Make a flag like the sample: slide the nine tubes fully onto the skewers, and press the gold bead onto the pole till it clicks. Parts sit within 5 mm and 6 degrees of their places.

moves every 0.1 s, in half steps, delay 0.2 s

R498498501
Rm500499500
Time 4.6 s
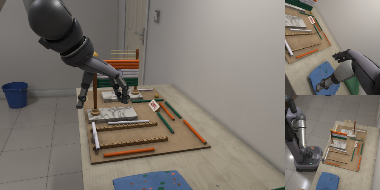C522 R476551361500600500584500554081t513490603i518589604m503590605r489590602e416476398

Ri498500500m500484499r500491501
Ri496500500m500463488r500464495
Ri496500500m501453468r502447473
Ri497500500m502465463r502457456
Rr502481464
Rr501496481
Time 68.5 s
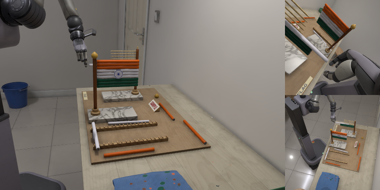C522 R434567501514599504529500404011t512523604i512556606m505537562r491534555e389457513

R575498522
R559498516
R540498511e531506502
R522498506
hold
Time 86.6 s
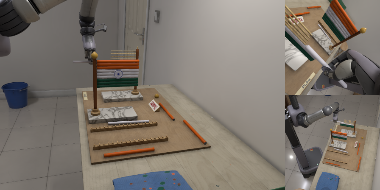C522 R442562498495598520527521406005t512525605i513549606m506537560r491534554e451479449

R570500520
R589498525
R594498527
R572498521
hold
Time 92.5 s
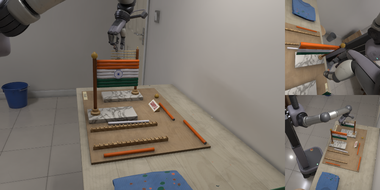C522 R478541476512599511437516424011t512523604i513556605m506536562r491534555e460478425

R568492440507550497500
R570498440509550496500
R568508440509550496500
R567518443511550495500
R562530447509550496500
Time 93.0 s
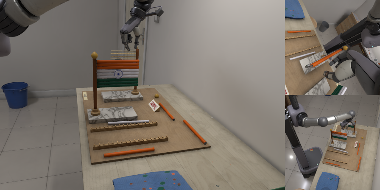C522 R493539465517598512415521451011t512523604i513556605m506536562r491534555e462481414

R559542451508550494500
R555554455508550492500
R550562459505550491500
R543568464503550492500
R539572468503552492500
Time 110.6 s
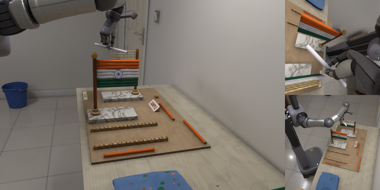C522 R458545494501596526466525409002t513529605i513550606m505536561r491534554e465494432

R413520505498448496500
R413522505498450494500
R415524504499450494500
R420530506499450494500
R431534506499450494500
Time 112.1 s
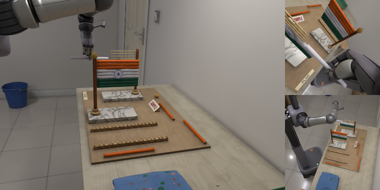C522 R439558498493597523526524407002t513529605i513550606m505536561r491534554e461495444

R499502498501500497500
R503504497
R506504498
R507502501
R510500502
R513500505
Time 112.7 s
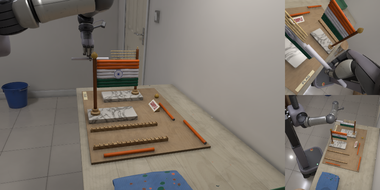C522 R440559498494597524527524407002t513529605i513550606m505536561r491534554e461495443

R519500505
R527500508
R548498514
R568498521e504512498
R577498523
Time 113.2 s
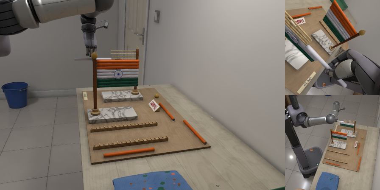C522 R444559499494597524527524407002t513529605i513550606m505536561r491534554e461495443

R575498522499500498500
R552498515
hold
R508498503
hold
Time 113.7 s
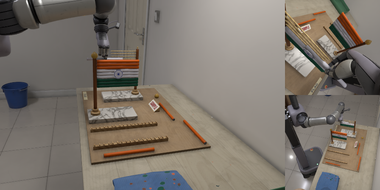C522 R457559503494597523527524407002t513529605i513550606m505536561r491534554e462497444

hold
hold
Rt500502500i500499500
Rt499500500i500499500
Rt500498500i500501500
Rt500497500i500503500
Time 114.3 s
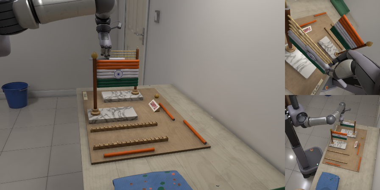C522 R458559504494597523527524407002t512528605i513551606m505536561r491534554e462497444

Rt501496500i500504500
Rt500495500i499505500
Rt500497500m500500501r500500501
hold
Rm500500501
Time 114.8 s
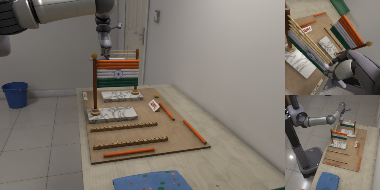C522 R458559504494597523527524407010t512523605i512556606m505537561r491534554e462497444

Ri500500499m500500501r500500501
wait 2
R476498495
R441498484
R404498474
R378498465
R380498469
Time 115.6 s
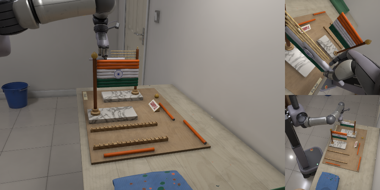C522 R451559502494597523527524407010t512523605i513556605m505537562r491534555e462496443

R399500482
R431502501
R462502518
R501502528
R544500531
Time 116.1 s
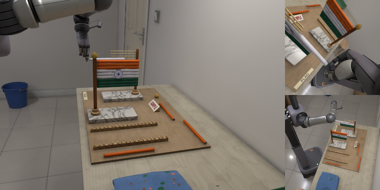C522 R434559499495597523527524407010t512523605i513556605m505537562r491534555e459495447

R571498528
R577496523
R564496518
R548498514
R530498509
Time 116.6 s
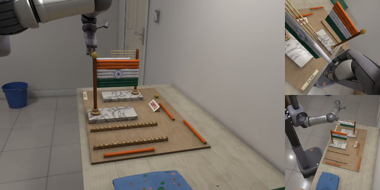C522 R446559505494597523527524407010t512523605i513556605m505537562r491534555e459496448

hold
R505498502
hold
hold
hold
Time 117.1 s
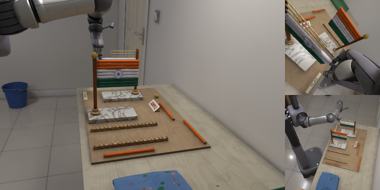C522 R449559506494597523527524407010t512523605i513556605m505537562r491534555e459496447

R499490483500492500500
R507480465499484503500
R540474446495472504500e520478441
R576474435493462505500
R609482434493456505500
R626492439492452506500
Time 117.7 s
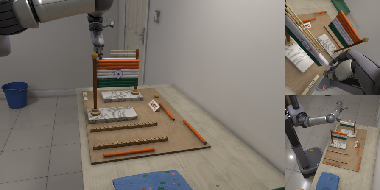C522 R454556499490597521537523410010t512523605i513556605m505537562r491534555e462494440

R636506446491450504500
R639516453492450501500
R637530459494448501500
R636542461495448498500
R631554461495448498500
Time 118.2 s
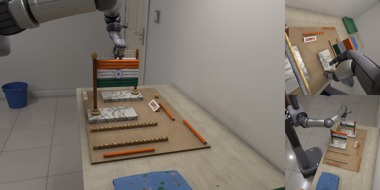C522 R480557489482598511564521426010t512523605i513556605m505537562r491534555e466495428

R628562458497448497500
R623568452499448498500
R618570445502448499500
R614570436504448498500
R608570427504448498500
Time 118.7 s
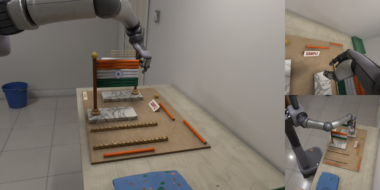C522 R503568481479598503584519450010t512523605i513556605m505537562r491534555e468501421

R604566418501450497500
R601560411499450494500
R598554404498450490500
R594550401497450488500
R592544395494452485500
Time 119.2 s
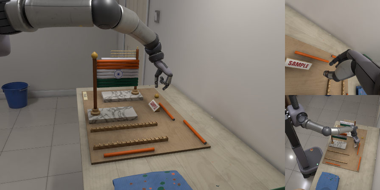C522 R527583465481598496597519485010t512523605i513556605m505537562r491534555e469507413

R589542392493454483500
R586544391494454481500
R583546395495456478500
R571548406495464478500
R555548426497472482500
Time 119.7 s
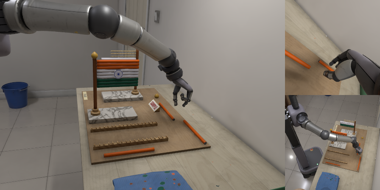C522 R546592444493599489598509516010t512523605i513556605m505537562r491534555e469514407

R534546453496482486500
R519538472
R505526487
R500512496499498498500
hold
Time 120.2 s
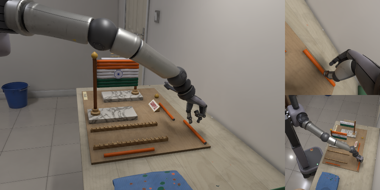C522 R554601434503599487596501528010t512523605i513556605m505537562r491534555e468522409

hold
hold
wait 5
R497496503
hold
hold
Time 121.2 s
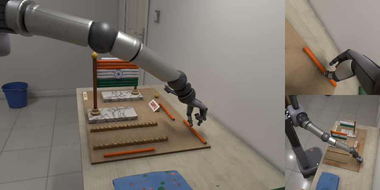C522 R554602434503599487596501529010t512523605i513556605m505537562r491534555e468523410

hold
R497498499
hold
R497506499
R497522497
R497536497501498497500
R497542497
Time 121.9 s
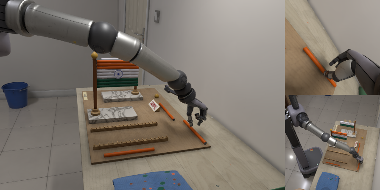C522 R554603434503599487596501529010t512523605i513556605m505537562r491534555e468524411

R497534499
R496520500500500500500
hold
R496502500
hold
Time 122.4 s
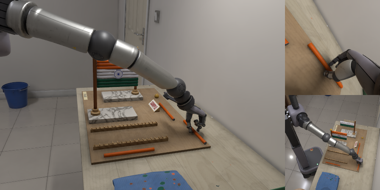C522 R554609434504599487596500530010t512523605i513556605m505537562r491534555e467530414

Rt501499500
hold
hold
Rt500505500i500497501
hold
Rt500505500i500495500
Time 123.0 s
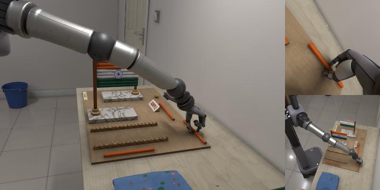C522 R554609433504599487596500529009t513524605i513555605m505537562r491534555e467530414

Rt500506500i500499500
Rt500505500
Rt500506499
Rt500507499i500499499
hold
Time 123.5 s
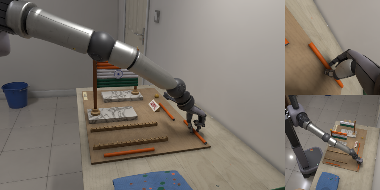C522 R554609433504599487596500529003t512530605i512554606m505537562r491534555e467530414

hold
Rt501501499i501496499m500500499
R498494501r500500499
R496484502
R493464505499500503500m500500499
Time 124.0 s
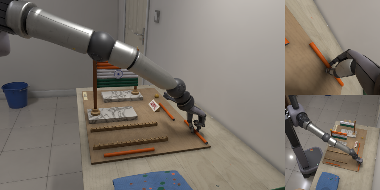C522 R554609433504599487596500529001t512532605i513554605m505537562r491534555e467530414

R489440509497502503500
R477416523496506511500e509432461
R462396538494512518500
R449384553492516523500
R440378563491520525500
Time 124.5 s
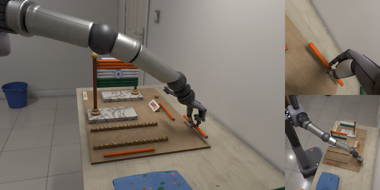C522 R552598436499599485596505527001t512531604i513553605m505537561r491534555e469519408

R433378566492526523500
R425380565493532520500
R422382562495538513500
R416384558495544509500
R412386558495548504500
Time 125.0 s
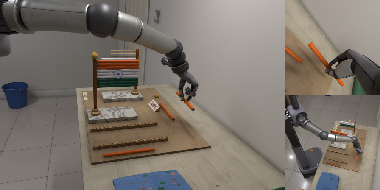C522 R538575449482597483598520509001t512531604i513553605m505537561r491534555e468508405

R405390558494550501500
R400396560495550498500
R393404561495550498500
R388414563497548499500
R382422566498546501500e498466540
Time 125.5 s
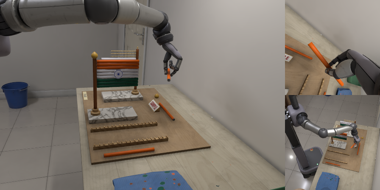C522 R520553460477596487595520476001t512531604i513553605m505537561r491534555e468499406

R377434568499544503500e497470543
R371446570502542504500e495466548
R366460568502542504500e489454550
R361472566503542503500e481440552
R358484561503542503500e475430552
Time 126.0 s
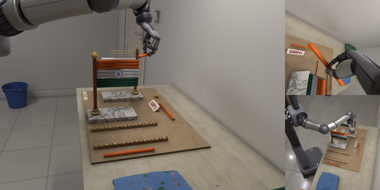C522 R499541471474596494585520451001t512531604i513553605m505537561r491534555e467492414

R354494556503544503500e467426555
R354506550503546503500e465434556
R352516546503546503500
R353526543503546501500
R352532542503548501500
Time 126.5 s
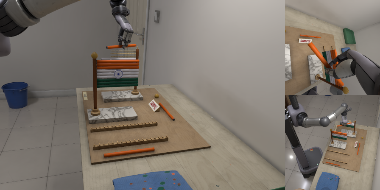C522 R471539483473596504567522430001t512531604i513553605m505537561r491534554e461479425

R355542543504548500500
R358550544504550500500
R382556544504546498500
R420560543502540499500
R466552537503528501500
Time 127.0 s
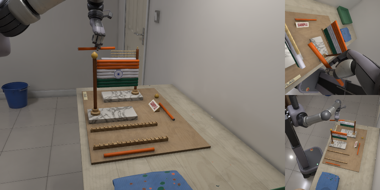C522 R444547491477596514542523412001t512531604i513553605m505537561r491534555e456477438

R501538528501518502500
R516522517
hold
hold
hold
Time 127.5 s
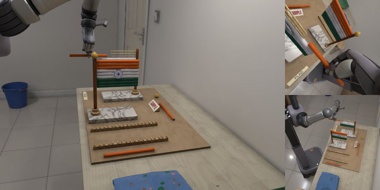C522 R439555497479596518527524407001t512531604i513553605m505537561r491534554e455480444

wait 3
R497500499
hold
hold
R499500503501500497500
R501502506502500495500
R503502507
